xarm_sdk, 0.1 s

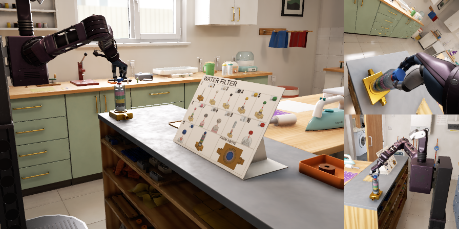R 452 -97 208, -1 0 -100, 86 51 0, 29, tips 13 19 104, 20 61 105, 5 61 105, -8 34 48, -18 33 44. Base. Camera -122 -1652 419, 48 84 -24, 87 -50 -1
arm.set_servo_cartesian([451.8, -96.8, 207.8, -179.8, -0.4, 120.8])
arm.set_gripper_position(311)
arm.move_thumb(13.3, 18.9, 104.0)
arm.move_index(20.2, 60.9, 104.9)
arm.move_middle(4.8, 61.0, 104.7)
arm.move_ring(-8.2, 34.2, 48.1)
arm.move_little(-17.7, 32.9, 43.8)
base.move(0.0, 0.0, 0.0)

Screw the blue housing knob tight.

arm.set_servo_cartesian([453.2, -97.3, 207.4, -179.7, 0.3, 93.3])
arm.set_gripper_position(156)
arm.move_thumb(15.0, 32.5, 101.1)
arm.move_index(19.2, 53.5, 103.3)
arm.move_middle(4.7, 52.5, 102.2)
arm.move_ring(-8.4, 34.6, 47.8)
arm.move_little(-17.4, 32.9, 43.6)
base.move(-0.1, -0.2, 0.0)
